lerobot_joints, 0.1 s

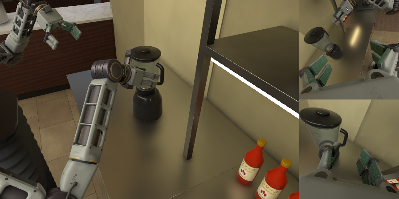R joints 43 30 -34 113 -147 70 23, 685 -82 352, 78 38 -50, 44 -90 0, 60. L joints 25 53 7 136 -86 89 -3, 443 200 437, 40 -65 -65, -85 -53 1, 112. Torso joints 489. Camera 368 -751 808, 35 71 -61, 90 -43 0
{"right_j1.pos": 43.0, "right_j2.pos": 30.3, "right_j3.pos": -34.1, "right_j4.pos": 113.4, "right_j5.pos": -146.8, "right_j6.pos": 69.7, "right_j7.pos": 22.7, "right_grip.pos": 54, "left_j1.pos": 25.2, "left_j2.pos": 53.2, "left_j3.pos": 7.2, "left_j4.pos": 136.4, "left_j5.pos": -86.0, "left_j6.pos": 88.5, "left_j7.pos": -3.3, "left_grip.pos": 100, "t1.pos": 488.8}

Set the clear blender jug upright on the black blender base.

{"done": true}
